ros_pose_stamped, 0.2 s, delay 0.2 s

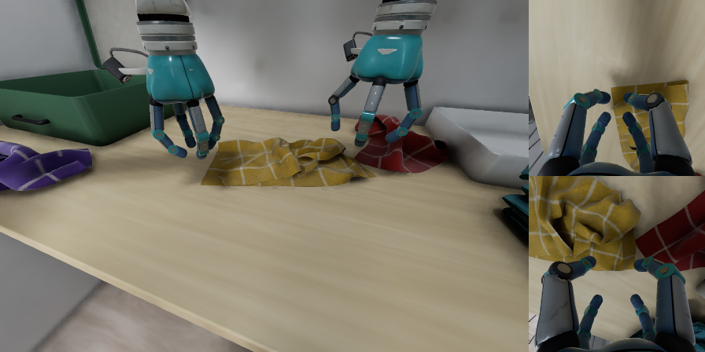R 468 -152 890, 0 0 -100, -48 -88 0, 71, tips 0 -45 123, 39 0 123, 0 39 123, -40 0 123. L 436 124 871, 0 0 -100, 78 62 0, 30, tips 0 21 123, 21 0 123, 0 -22 123, -21 0 123. Base. Head 2 36. Camera 165 3 1012, 81 3 -59, 4 -100 0
right_pose: {position: {x: 0.4677, y: -0.1522, z: 0.8899}, orientation: {x: -0.968, y: 0.249, z: 0.002, w: 0.000}}
right_gripper: {position: 0.0706}
right_thumb: {thumb_x: 0.0000, thumb_y: -0.0454, thumb_z: 0.1232}
right_index: {index_x: 0.0392, index_y: 0.0000, index_z: 0.1230}
right_middle: {middle_x: 0.0000, middle_y: 0.0386, middle_z: 0.1233}
right_ring: {ring_x: -0.0397, ring_y: 0.0000, ring_z: 0.1231}
left_pose: {position: {x: 0.4361, y: 0.1241, z: 0.8713}, orientation: {x: 0.435, y: 0.900, z: 0.000, w: 0.001}}
left_gripper: {position: 0.0295}
left_thumb: {thumb_x: 0.0000, thumb_y: 0.0214, thumb_z: 0.1232}
left_index: {index_x: 0.0213, index_y: 0.0000, index_z: 0.1231}
left_middle: {middle_x: 0.0000, middle_y: -0.0216, middle_z: 0.1229}
left_ring: {ring_x: -0.0212, ring_y: 0.0000, ring_z: 0.1229}
base: {forward: 0.0000, left: 0.0000, turn_left: 0.000}
head: {pan: 0.036, tilt: 0.628}

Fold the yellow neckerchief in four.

right_pose: {position: {x: 0.4688, y: -0.1603, z: 0.8834}, orientation: {x: -0.970, y: 0.242, z: 0.001, w: 0.001}}
right_gripper: {position: 0.0530}
right_thumb: {thumb_x: 0.0000, thumb_y: -0.0384, thumb_z: 0.1232}
right_index: {index_x: 0.0358, index_y: 0.0000, index_z: 0.1230}
right_middle: {middle_x: 0.0000, middle_y: 0.0352, middle_z: 0.1233}
right_ring: {ring_x: -0.0362, ring_y: 0.0000, ring_z: 0.1231}
left_pose: {position: {x: 0.4363, y: 0.1214, z: 0.8667}, orientation: {x: 0.422, y: 0.906, z: 0.000, w: 0.000}}
left_gripper: {position: 0.0301}
left_thumb: {thumb_x: 0.0000, thumb_y: 0.0217, thumb_z: 0.1233}
left_index: {index_x: 0.0217, index_y: 0.0000, index_z: 0.1228}
left_middle: {middle_x: 0.0000, middle_y: -0.0219, middle_z: 0.1230}
left_ring: {ring_x: -0.0217, ring_y: 0.0000, ring_z: 0.1230}
